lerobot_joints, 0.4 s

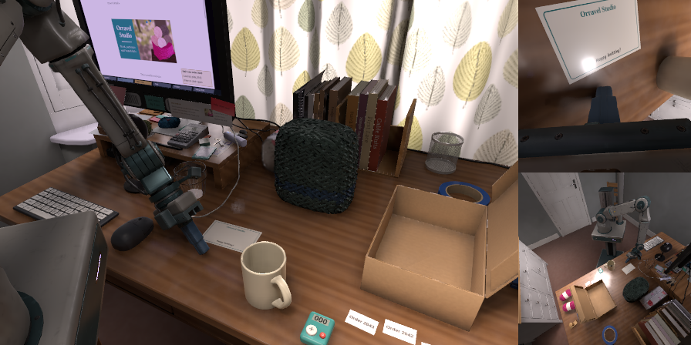R joints -82 62 -19 113 151 -29 59, 323 292 15, 37 -45 -81, 51 -63 59, 0. Torso joints 591. Camera 308 -265 524, 22 83 -52, 96 -29 -4
{"j1.pos": -82.2, "j2.pos": 61.8, "j3.pos": -19.3, "j4.pos": 112.7, "j5.pos": 151.4, "j6.pos": -29.2, "j7.pos": 58.7, "grip.pos": 0, "t1.pos": 591.0}

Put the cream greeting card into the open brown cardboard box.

{"j1.pos": -78.8, "j2.pos": 58.8, "j3.pos": -16.2, "j4.pos": 112.6, "j5.pos": 146.4, "j6.pos": -32.2, "j7.pos": 61.1, "grip.pos": 0, "t1.pos": 591.5}
